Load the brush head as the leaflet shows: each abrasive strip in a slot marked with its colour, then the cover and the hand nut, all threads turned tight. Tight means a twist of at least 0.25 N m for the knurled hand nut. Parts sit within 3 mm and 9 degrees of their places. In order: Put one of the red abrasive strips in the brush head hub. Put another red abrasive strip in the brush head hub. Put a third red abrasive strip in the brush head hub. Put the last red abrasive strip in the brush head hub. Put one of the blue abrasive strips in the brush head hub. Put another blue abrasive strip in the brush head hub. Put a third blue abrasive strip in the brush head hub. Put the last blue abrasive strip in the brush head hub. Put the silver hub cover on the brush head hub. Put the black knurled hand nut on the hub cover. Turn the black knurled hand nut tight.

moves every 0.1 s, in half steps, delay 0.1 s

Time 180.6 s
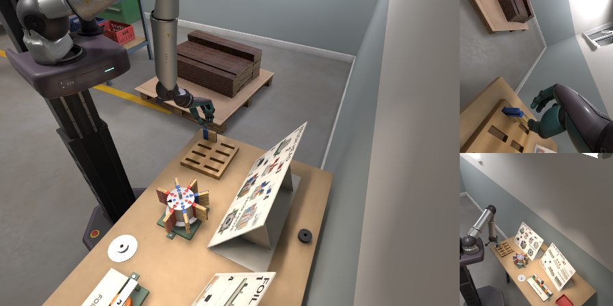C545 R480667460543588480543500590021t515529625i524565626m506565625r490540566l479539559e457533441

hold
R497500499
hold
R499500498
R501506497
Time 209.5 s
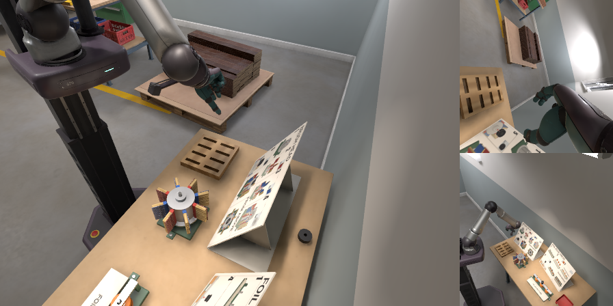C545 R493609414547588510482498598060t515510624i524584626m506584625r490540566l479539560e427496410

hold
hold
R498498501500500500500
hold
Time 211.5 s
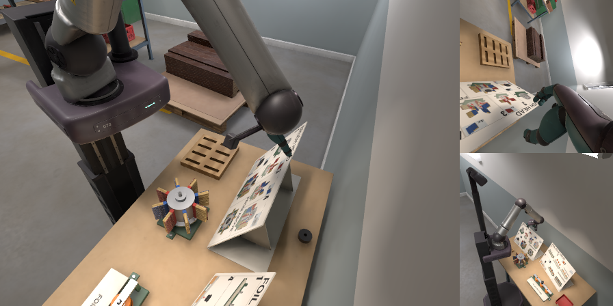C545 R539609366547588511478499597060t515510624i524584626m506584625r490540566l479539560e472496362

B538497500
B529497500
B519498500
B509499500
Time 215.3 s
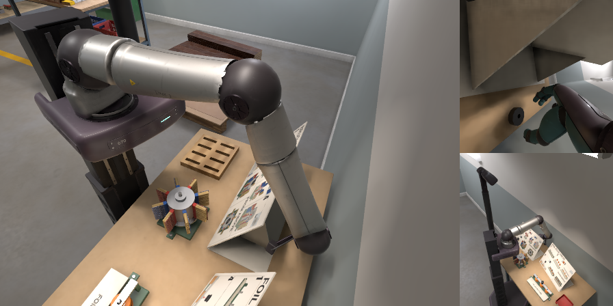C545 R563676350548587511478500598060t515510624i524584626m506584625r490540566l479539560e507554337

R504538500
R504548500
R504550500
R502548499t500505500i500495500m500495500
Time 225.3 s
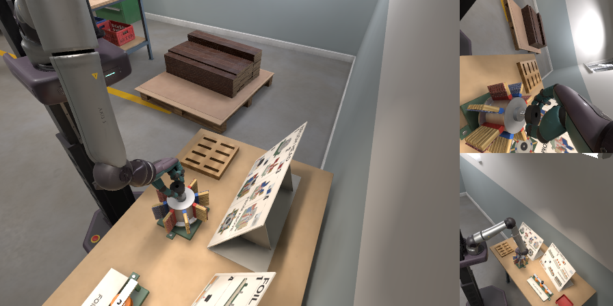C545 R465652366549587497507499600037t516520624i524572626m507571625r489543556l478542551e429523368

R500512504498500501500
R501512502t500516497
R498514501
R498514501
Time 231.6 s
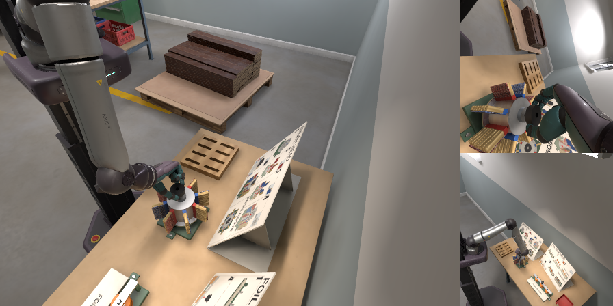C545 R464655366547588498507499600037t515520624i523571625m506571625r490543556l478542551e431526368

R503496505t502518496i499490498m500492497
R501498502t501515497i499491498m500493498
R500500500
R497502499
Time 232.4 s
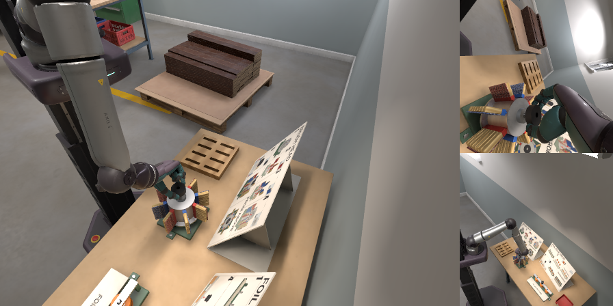C545 R465655367547588498507499600037t515520624i523572626m506571625r490543556l478542551e431526368

R497500499t502521495i499489498m500491497
R502498499t503522495m500490497
Ri499488497
R500500500
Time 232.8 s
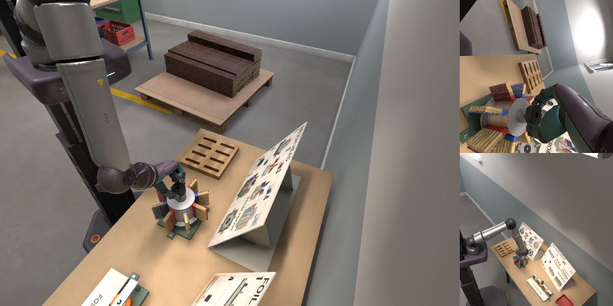C545 R465655366547588498507499600036t515520624i523572626m506571625r490543556l478542551e431526368

R498502501t501518496i499490498m500492498
R496502502t501516497i499492498m500493498
R496502502
R496502502
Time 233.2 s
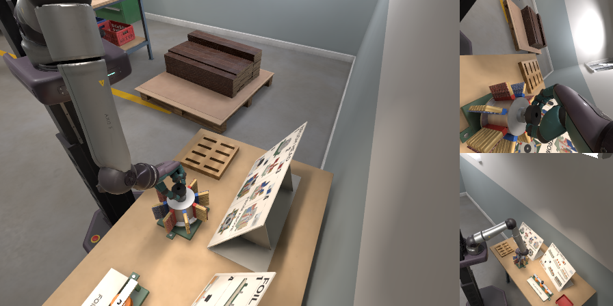C545 R465655366547588498507499600037t515520624i523572626m506571625r490543556l478542551e431526368

R498504501
R498504501
R498504501
hold
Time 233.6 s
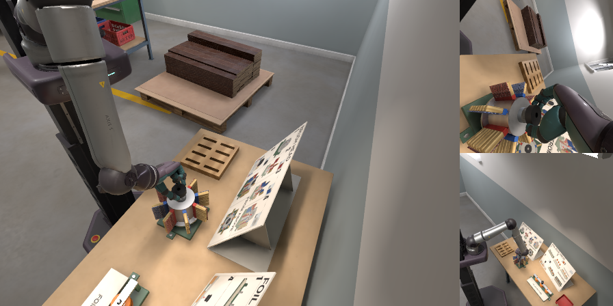C545 R465656366547588498507499600037t515520624i523572625m506571625r490543556l478542551e431527368

R496504502
hold
R496504502
R496504500t501518496i499491498
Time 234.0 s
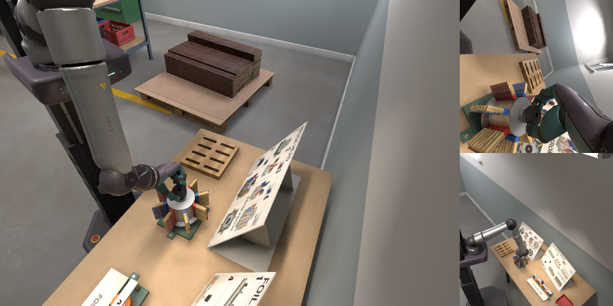C545 R465657366547588498507499600037t515520624i523572625m506571625r490543556l478542551e431528368

Rt502520496i499490498m500491497
R498504501t503522495i499489498m500490497
R498504501
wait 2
R498502501498502501500
hold
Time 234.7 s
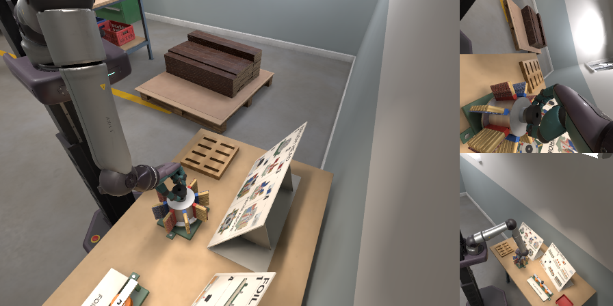C545 R465657366547588498507499600036t514520624i523571625m506571625r490543556l478542551e431528368

hold
R498502501500500500500
hold
hold
hold
R498498501
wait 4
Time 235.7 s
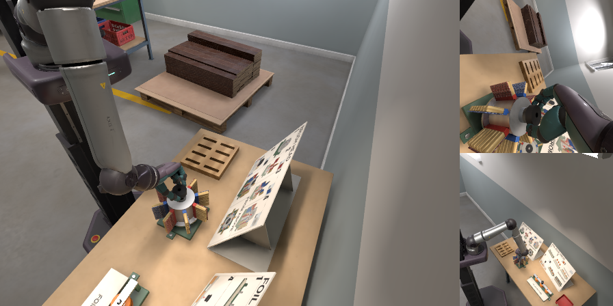C545 R465657366547588497508499600038t515519624i524572625m506571625r490543556l478542551e432527368

Rt503519496i499490498m500491497
Rt501508499i500496499m500496499
Rt500499500i500501500m500501500
Rt500497500i500503500m500503500
Rt500496500i500505500m500505500
Rt500492500i500510500m500510500r500498504l500499503
Rt500494500i500508500r500499503
Rt500497500i500504500m500505500r500498507l501498506
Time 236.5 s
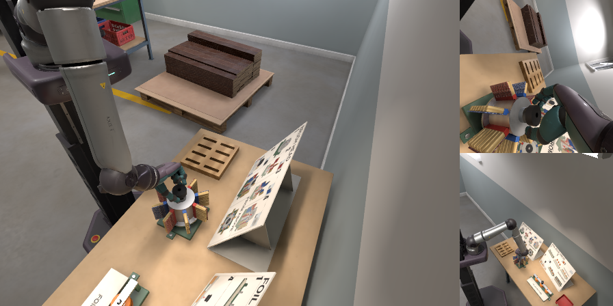C545 R465657366547588497508499600051t515513624i524579626m506579625r490542558l478541552e432527368

Rr500500504l501499503
Rr500500504
Rr500500502l500500502
Rr500500502
Rr500500502
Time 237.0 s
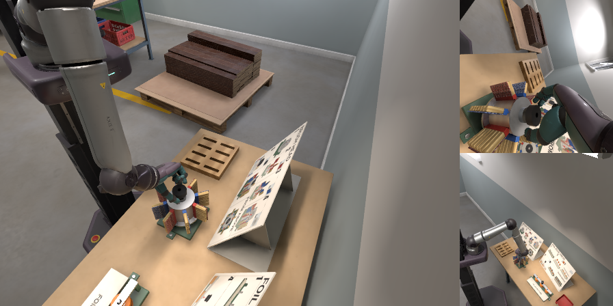C545 R465657366547588497508499600055t514512624i524581626m506582625r490541564l478540558e432527368

Rl500500501
Rr500499501
R498498501500494504500r500499501
R500498500501488511500l501500501
R502498499501480520500
R504498498500474527500l501499501
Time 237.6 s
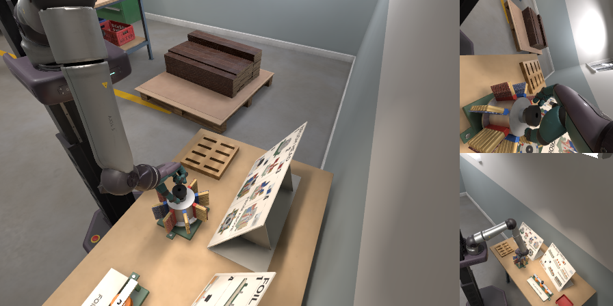C545 R465657366544590499504499600055t514512624i524581626m506582625r490540566l478540559e434528370

R504498498497468530500
R504496498496466533500
R504496498493466532500
R504496500493466532500
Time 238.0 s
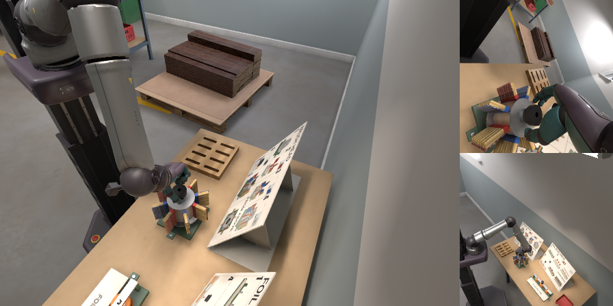C545 R466657366530595504489499599055t514512624i524581626m506582625r490540566l479539560e441530376

R504498500492466533500
R504498500491466531500
R504498500489470528500
R503498501491476522500
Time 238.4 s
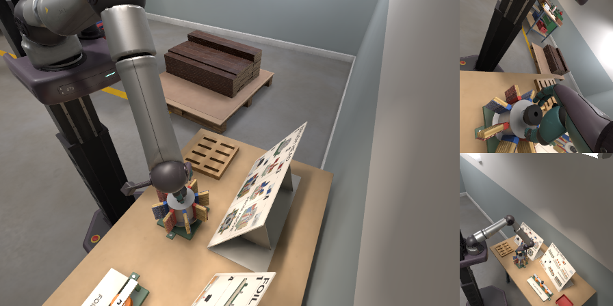C545 R466657366511599504470500595055t514512624i524581626m506582625r490540566l479539560e449534384

R501498502494484516500
hold
hold
hold
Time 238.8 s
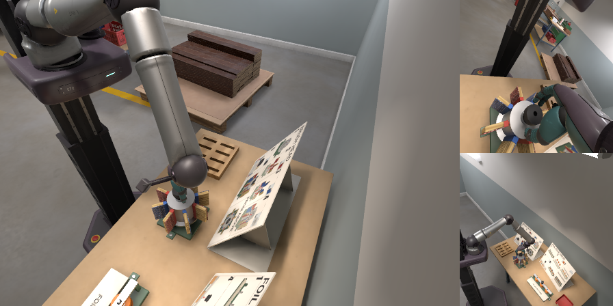C545 R466657366500600501459500591055t514512624i524581626m506582625r490540566l479539560e453537389

hold
hold
hold
R496500500
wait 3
Re518514527
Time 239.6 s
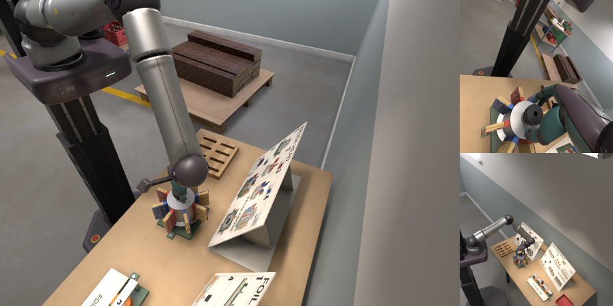C545 R466657366500600500459500591055t514512624i524581626m506582625r490540566l479539560e453537390

Re531526550
Re540540565
Re540548567
Re537554571
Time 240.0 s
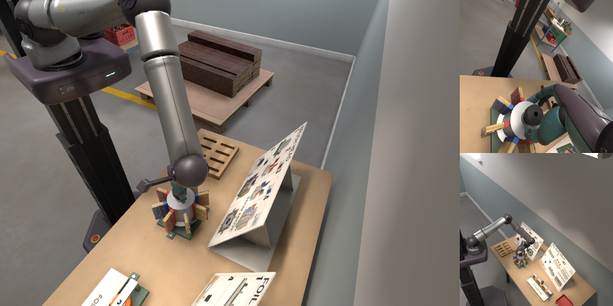C545 R466657366500600501459499591055t514512624i524581626m506582625r490540566l479539560e457540396

Re533560568
Re529566568
Re524570562
Re519574562
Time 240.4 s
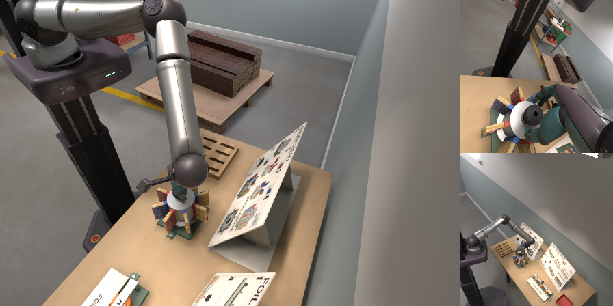C545 R466657366500600501459499591055t514512624i524581626m506582625r490540566l479539560e462549407

Re512560543
hold
hold
hold
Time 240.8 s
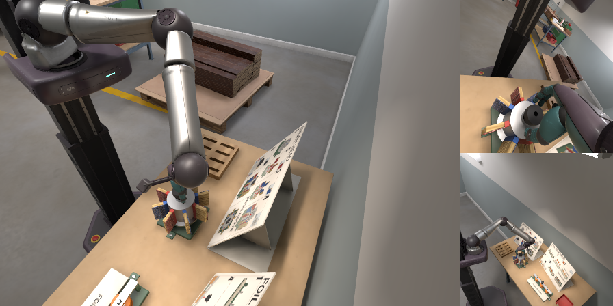C545 R466657366500600500459500591055t514512624i524581626m506582625r490540566l479539560e465560415

hold
hold
R496498500t501505500i500495500m500495500
R494498501
Ri500495500m500495500
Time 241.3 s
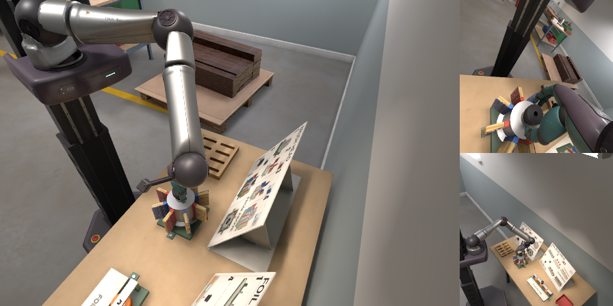C545 R466657366500600500459500591048t515515624i524578626m506578625r490540566l479539560e465560415

R496498500t500504500i500495500m500495500
Rt500504500i500494500m500495500
R497500499500504500500t500504500i500494500m500495500
R497500499500528500500t500499500i500494500m500495500
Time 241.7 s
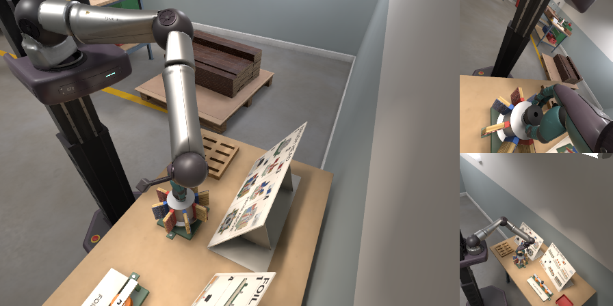C545 R466657366500600500459500591040t515518625i524573626m506573625r490540566l479539560e465560415

R497500499499558498500t500501500i500498500m500499500
R497500499499592498500t501510499i499496499m500496499r500500499l500500499
R497500499499616498500t502519496i499493498m500493497r500500497l500500497
R497498499500630500500t502522495i498489497m500489496l501500497
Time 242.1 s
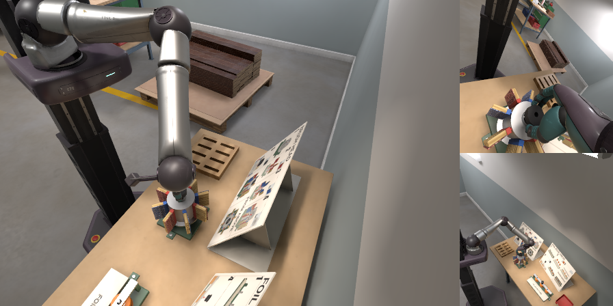C545 R466657366500600500501500600037t515520625i524571626m506572625r490540565l479539559e464556410

R497498499500636500500t501514497i499492498m500492497r500500497e491454482
R497498499502636499500t500512497r500500497l501501497
R497498499502638499500
R497498499500638500500t501513497r500500497e494446516
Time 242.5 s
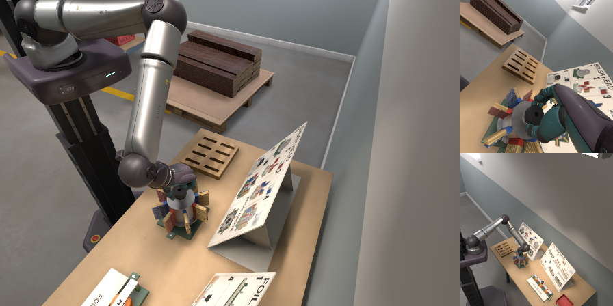C545 R466657366500600500564500577037t515520624i524571625m507572625r490540562l479540555e462550408

R496498497500638500500t501515497r500501497l500500498
R496498497500636500500t501517497i498491498m499491498l500500498e498448541
R496498497499636498500t501519496i498490498m499490497r500501497l500500498
R495496498497636499500t501520496l500501498e497452572
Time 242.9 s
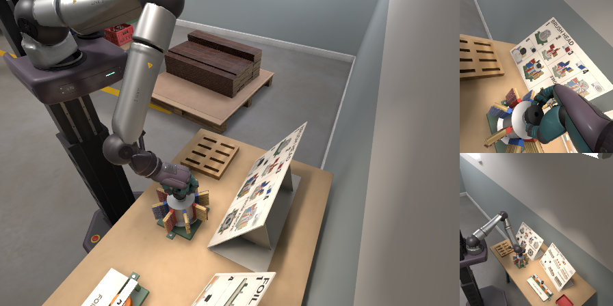C545 R466657366500600501600500499036t515520624i524570625m506571625r490541558l479540553e461539413

R495496498498636501500r500501498
R495498498500638500500e497464599
R494498496500638500500
R492498497498638501500r499501499l500501500
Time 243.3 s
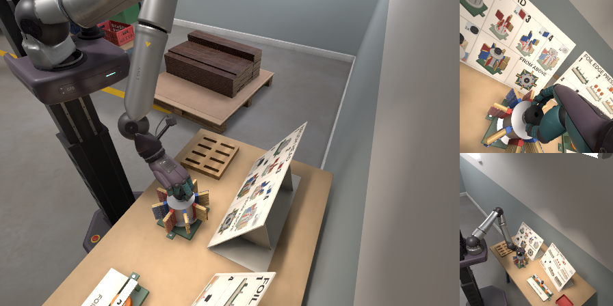C545 R466657366500600500570500429036t516519624i524570625m506571625r490542556l478541551e461532427

R493498499498638501500t500519496i499491498m500492498
R493498499500638500500t500522495
R494498501500638500500t499522495r500501500e498560619
R495498503500638500500m499492497
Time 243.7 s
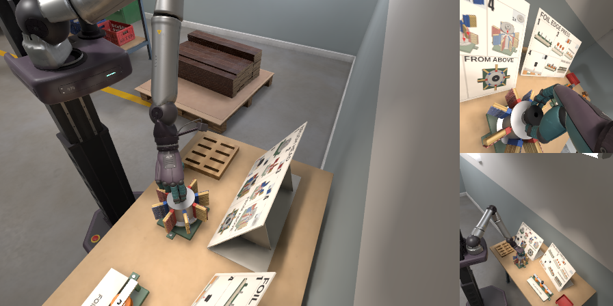C545 R466657366501600500499500400036t516519624i524570625m507571625r490543556l478542551e460535446

R495498503501638502500
R495498503501638502500
R495498503501636502500
R495498503501636502500
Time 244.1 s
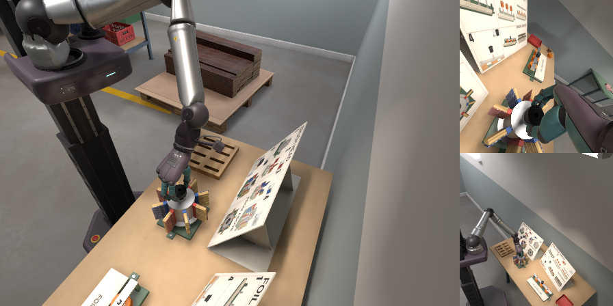C545 R466657366501600500428501430036t514520624i524570625m506571625r490543556l478542551e462548451

R495498503501636502500
R495498503503638501500
R495498503503636501500t501516497i499493498m500493498
R496498502503622501500t500505499i500498499m500497499
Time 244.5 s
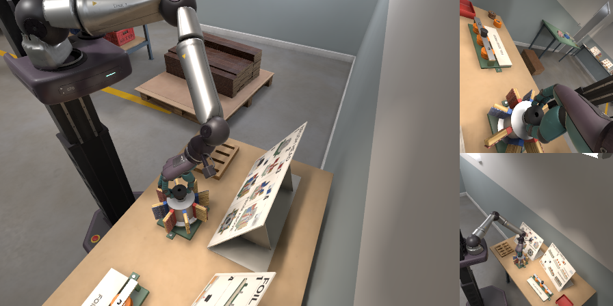C545 R466657366501600499400501491036t514520624i524570625m506572625r490543556l478542551e465552439

R497498504503602501500t500499500i500501500m500501500
R497498504502566499500t500497500i500503500m500503500
R498498501502530499500t500495500i500505500m500505500
R498498501502484499500t501494500i499510500m500507500r500498503l501498502
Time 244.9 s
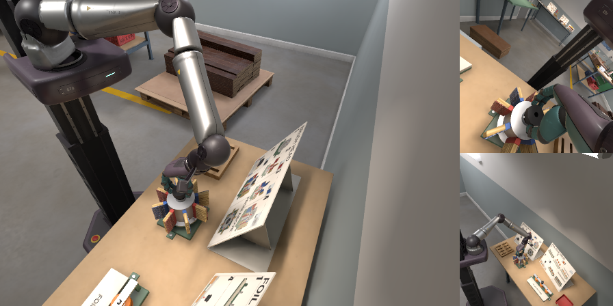C545 R466657366500600500410500544041t514517624i525572625m506574625r490543556l478542551e465554423

R497498499502446499500t501496500i499508500m500505500r500497504l500499503
R496498500500408500500t501499500i499504500r500498507l501498505
R496498500500384500500l500499503e496490606
R497498499498368501500i500499500r500500504l501498503
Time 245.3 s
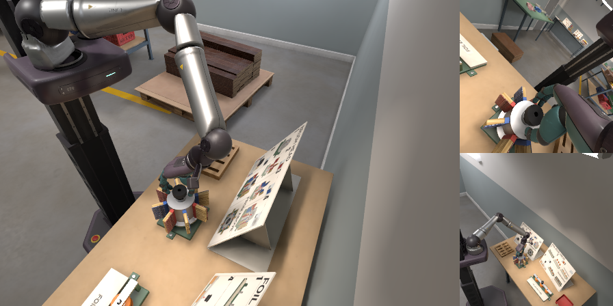C545 R466657366500600500401500514052t515513624i524580625m506580625r490540562l478540555e465553428

R497498499498364501500l501499503
R497498499498362501500r500500502
R498498501498362501500r500500502
R498496501498360501500l500500501
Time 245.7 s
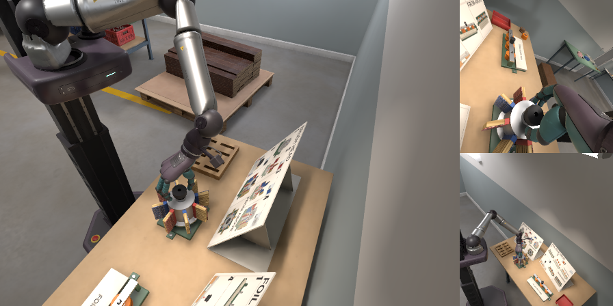C545 R466658366500600501425501434051t515514624i524580625m506580625r490540565l479539559e462548449

R496496502498360501500
R496496500498360501500
R496498500497360499500
R497498499499360498500
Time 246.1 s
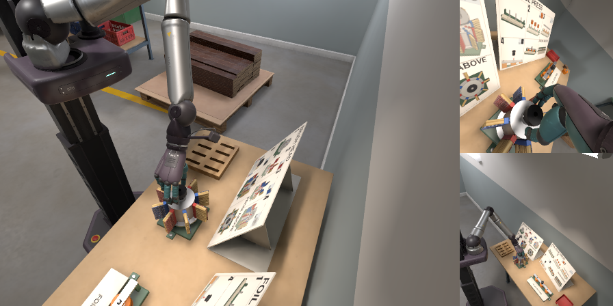C545 R465657366499600501484500401051t515514624i524580625m506580625r490540566l479539559e460540451

R499498503499362498500e500452373
R500496504501362497500e500474367
R499498507501362497500
R497498508503360496500e499514378
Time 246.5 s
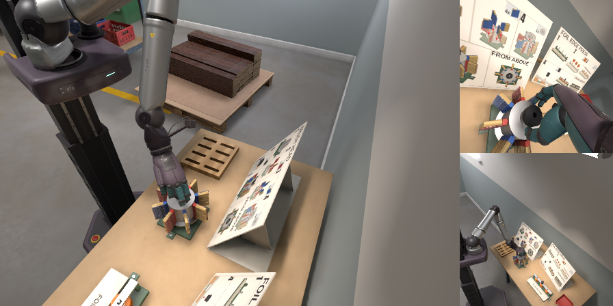C545 R466657365499600499559500419051t515514624i524580625m506580625r490540566l479539559e460531432

R495500507504360498500
R494498505504362498500e497536408
R493498504502362499500e499544425
R492498502502362499500e501554437
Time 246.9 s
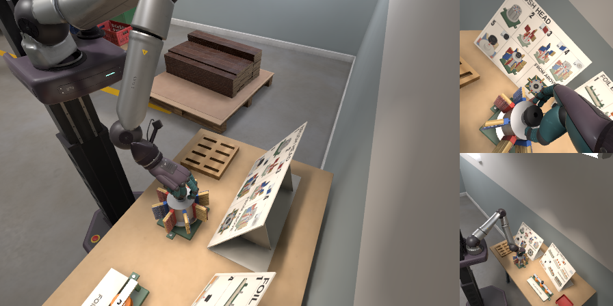C545 R466657366500600499600500494051t515514624i524580625m506580625r490540566l479539559e460536412

R492500502503362501500e503556452
R491500500503362501500e505558464
R491500500503362501500e506560475
R492498497503362501500e507560488
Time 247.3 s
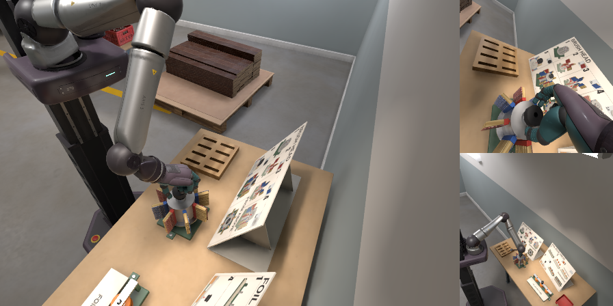C545 R466657366500600499581500559051t515514624i524580625m506580625r490540566l479539559e461542407

R493498499501362502500
R495498498501362502500
R496498500501364502500t500505500i500495500m500495500
R497498499501378502500
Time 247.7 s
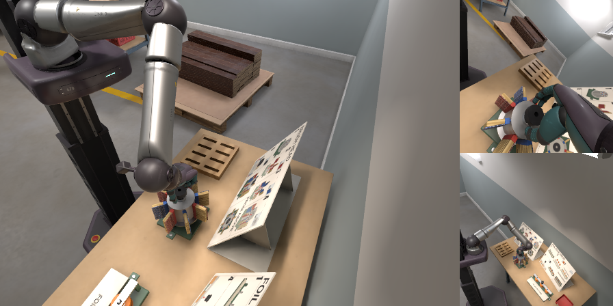C545 R466657366501600499515500599051t515514624i524580625m506580625r490540566l479539559e462551407

R497498499500398500500t500505500i500495500m500495500
R497498499500432500500t500504500i500495500m500495500
Rt500501500i500499500m500499500
Rt500506499i500498499m500498499r500500499l500501500
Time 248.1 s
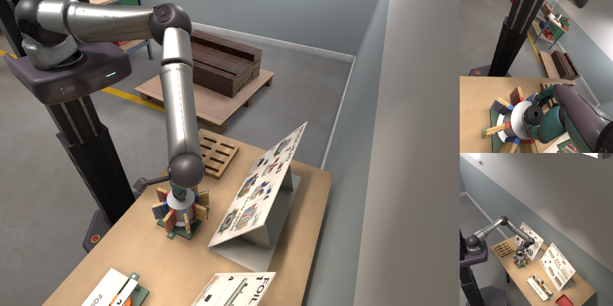C545 R466657366501600500461500592040t515518624i524573625m506573625r490540566l479539559e464556412

Rt501514498i499495499m500495498r500500497l500501498
Rt501521495i499490498m500491497l501500497
Rt501519496r500500497l501501497
R496500502500516500500t501519495i499489498m500490497r500500497l501501498
